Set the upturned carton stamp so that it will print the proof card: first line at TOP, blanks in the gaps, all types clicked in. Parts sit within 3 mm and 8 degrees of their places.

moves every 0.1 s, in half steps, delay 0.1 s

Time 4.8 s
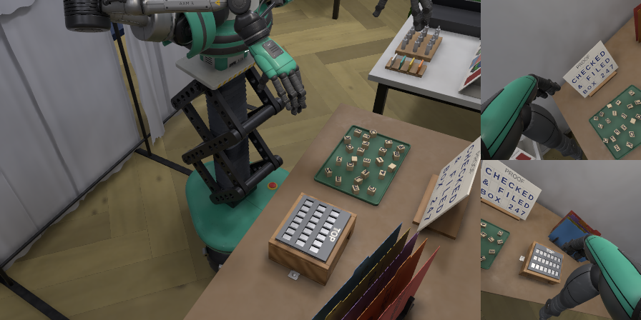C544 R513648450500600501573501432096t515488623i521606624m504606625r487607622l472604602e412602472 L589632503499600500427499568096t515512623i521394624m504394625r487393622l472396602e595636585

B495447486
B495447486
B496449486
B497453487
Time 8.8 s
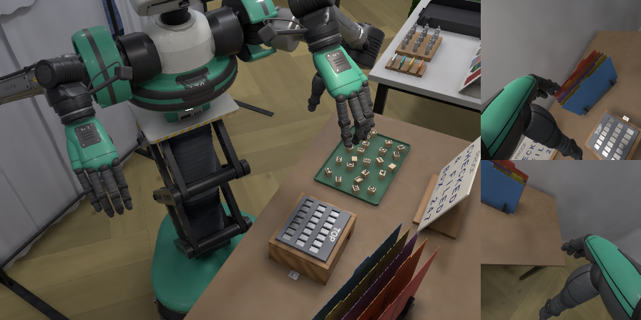C544 R434648387501600499549499413096t515488623i521606624m504606625r487607622l472604602e345631428 L536632406500600501451499587096t515512623i521394624m504394625r487393622l472396602e564636481

R466506516
R469500515
R478500510
R489500505
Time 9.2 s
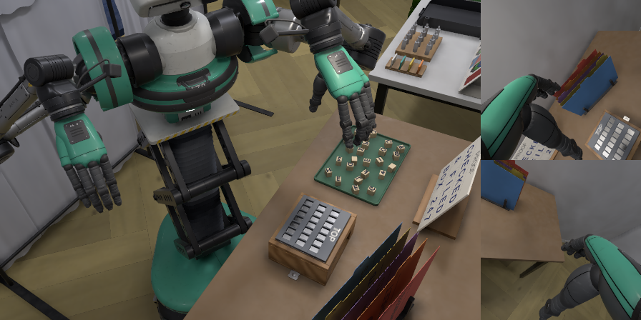C544 R428649389501600500549499413096t515488623i521606624m504606625r487607622l472604602e351655422 L536632405500600501451499587096t515512623i521394624m504394625r487393622l472396602e564636481

R498500501
hold
hold
Lm500503500
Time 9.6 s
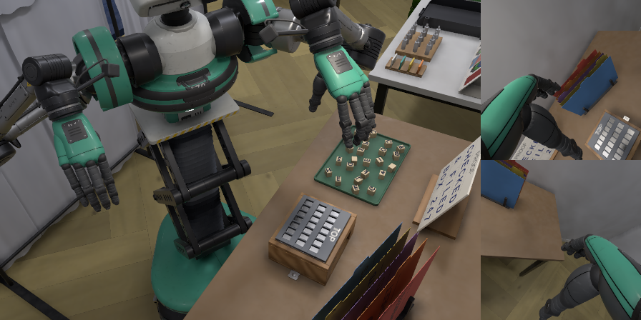C544 R427649390500600500549500413096t515488623i521606624m504606625r487607622l472604602e352656422 L536632405500600501451499587096t515512623i521394624m504394625r487393622l472396602e564636481

Li498500500m500520498r500513502l500503502
Li496500500m500547483r500540494l502524507
Li495500500m502555459r502561468l506556494
Lm502538455r503550450l507560465
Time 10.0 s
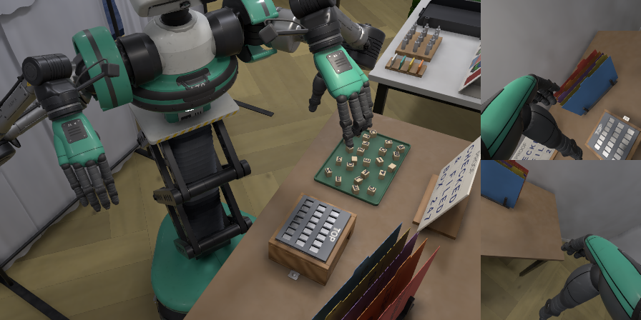C544 R427649390500600500549500413096t515488623i521606624m504606625r487607622l472604602e352656422 L536632405500600501451499587084t515512623i518395624m504431616r487423620l473412609e564636481

Li498500500m502514468r502524457l504537454
Lr501505479l501509465
hold
Lr500499495l501499496
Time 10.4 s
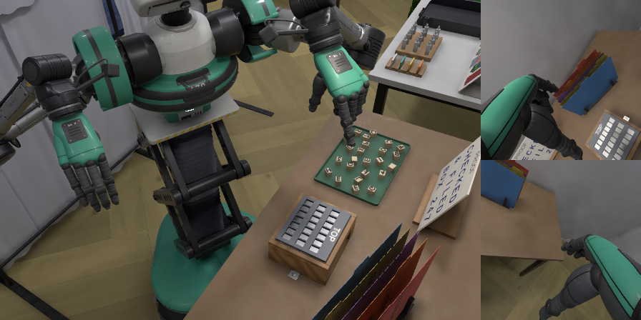C544 R427649390500600500549500413096t515488623i521606624m504606625r487607622l472604602e352656422 L536632405500600501451499587072t515512623i515395624m506456575r490461571l478462562e564636481

L503500501l501499498
L508504503502502499500r500500498
L520512506505506496500r500500499e510496517
L534518510508508494500r500500499e516494528
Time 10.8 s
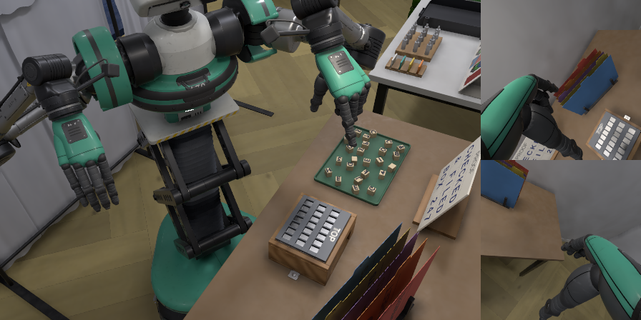C544 R427649390500600500549500413096t515488623i521606624m504606625r487607622l472604602e352656422 L537633406500600502452499588072t515512623i515394624m506456575r490460567l479461559e565636481

L548524517512510492500e523496540
L561534522514514491500e526492550
L576542528516516492500e530494563
L585542539518518491500e529494570
